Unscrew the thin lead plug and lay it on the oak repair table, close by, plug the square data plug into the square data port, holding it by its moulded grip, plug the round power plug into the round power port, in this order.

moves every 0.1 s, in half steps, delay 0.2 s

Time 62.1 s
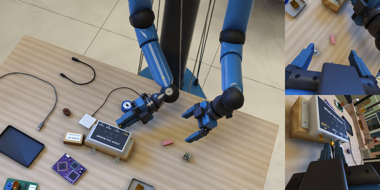C555 R502857465416535458454413519015e523802557 L565842454442582497495501600094e611803534

R500504500493500480500
R501504498484500459500
R501506498473500437500
R504506497467500420500
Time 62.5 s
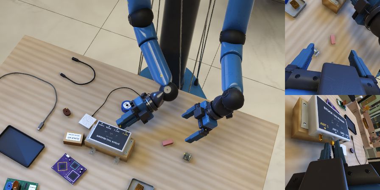C555 R502858465423546455441423524015e520804561 L565842453442582497495501600094e611803534

R506504497464500409500
R507502495460500403500
R507498495463500411500
R506496497468500425500
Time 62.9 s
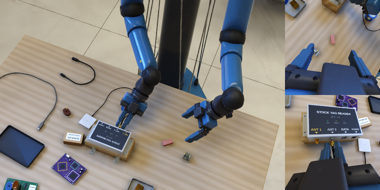C555 R504859464464570439408485538015e512808578 L565842454442582497495501600094e611803534

R506498497472500434500
R505498498476500441500
R505498498477500446500
R505498498479500452500
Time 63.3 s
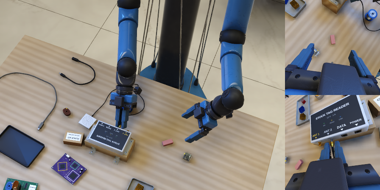C555 R505858463500564424416541535015e510809587 L565842454442582497495501600094e611803534

R503498499480500454500
R503496499481498455500
R503496499483498456500
R504494497482500458491
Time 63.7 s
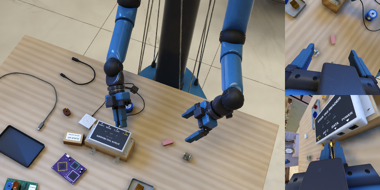C555 R505858463520548415436573526015e511809588 L565842454442582497495501600094e611803534

R504496497486500472500
R503498499495500488500
R500500500
hold
